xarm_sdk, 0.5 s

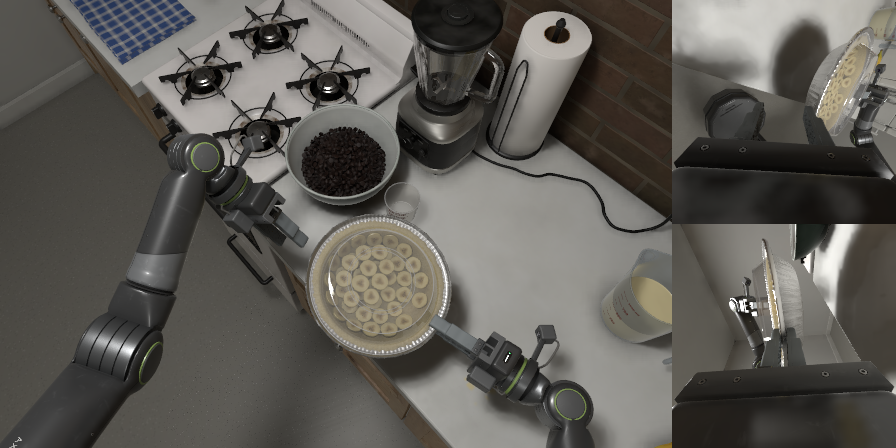R 497 -264 1045, 53 85 -1, 1 -1 -100, 7. L 624 -15 1077, -23 -57 -79, -29 -73 62, 52. Camera 274 -172 1836, 45 9 -89, 7 -100 -7
right.set_servo_cartesian([496.9, -264.5, 1045.4, -90.3, -0.6, -31.9])
right.set_gripper_position(56)
left.set_servo_cartesian([624.0, -15.2, 1076.9, 142.0, 0.3, -21.9])
left.set_gripper_position(399)

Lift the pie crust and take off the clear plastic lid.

right.set_servo_cartesian([497.3, -264.5, 1046.0, -89.3, 0.0, -32.0])
right.set_gripper_position(1)
left.set_servo_cartesian([622.2, -13.4, 1076.9, 142.0, 0.3, -21.9])
